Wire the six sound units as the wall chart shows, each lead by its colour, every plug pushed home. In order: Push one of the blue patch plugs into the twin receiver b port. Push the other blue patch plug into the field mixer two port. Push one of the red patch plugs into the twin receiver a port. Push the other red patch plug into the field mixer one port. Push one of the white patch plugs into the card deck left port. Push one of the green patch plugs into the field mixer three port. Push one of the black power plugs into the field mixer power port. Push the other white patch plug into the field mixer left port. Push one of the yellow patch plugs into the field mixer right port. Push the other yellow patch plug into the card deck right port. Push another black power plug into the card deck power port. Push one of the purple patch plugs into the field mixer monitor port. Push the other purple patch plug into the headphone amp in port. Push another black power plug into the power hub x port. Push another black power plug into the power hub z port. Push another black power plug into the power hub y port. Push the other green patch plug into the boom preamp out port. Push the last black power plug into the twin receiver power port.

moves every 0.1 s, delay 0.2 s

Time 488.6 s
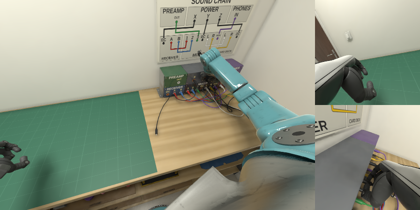C545 R577603405478591535597517515002t517536605i518560608m506545563e589573318 L391598289503588547576529441012t517472607i517434608m506456574e390582183 E467545

R507480483t500493501i500506499m500499505e518490492
R508480480t500493501i499506500m500498507
R505486480499499500500m500499507
R499494482499497500500m500500506
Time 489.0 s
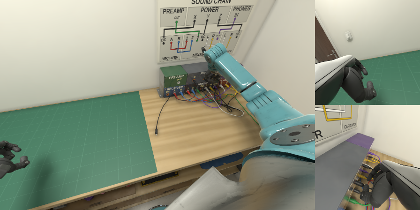C545 R580596399479591536597517515007t517531606i518564607m506544566e594571316 L391598290503588547576529441012t517472607i517434608m506456574e390582183 E467545

R491498482500492498500m500501504
R483499480501486496500m500501503
R474499478502481495500
R467500477502477494500m500500501e512497489
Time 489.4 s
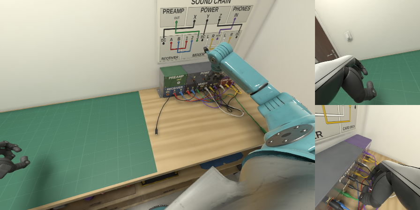C545 R578594391478591534596515523011t517529606i517566608m506543573e601569311 L391598290503588547576529441012t517472607i517434608m506456574e390582183 E467545

R463500478502476494500e509496493
R461500479503476495500e506498495
R459501480504476496500
R458501481504476496500
